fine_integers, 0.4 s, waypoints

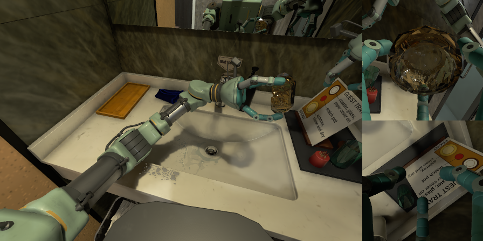R 589 -384 270, 34 -5 -94, 33 -93 17, 52, tips 0 -34 147, 29 17 146, -29 17 146. L 494 -191 267, -37 -88 31, -43 45 78, 94, tips 0 56 147, 44 -26 147, -50 -29 147. Base. Head 8 42. Camera 110 10 493, 73 11 -67, 14 -99 0
58923,-38437,26972,29345,5460,4966,5150,0,-3360,14669,2948,1720,14633,-2899,1683,14641,49441,-19080,26710,11060,-6055,1817,9421,0,5637,14674,4396,-2574,14677,-5047,-2860,14679,0,0,0,1409,7331

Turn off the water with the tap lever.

58895,-38514,26951,29344,5457,4972,5202,0,-3372,14668,2986,1729,14641,-2992,1658,14645,42363,-26144,23710,13274,-7168,3768,7974,0,3596,14484,1712,-940,14077,-1958,-1123,14180,-28,-39,-1,1401,7331
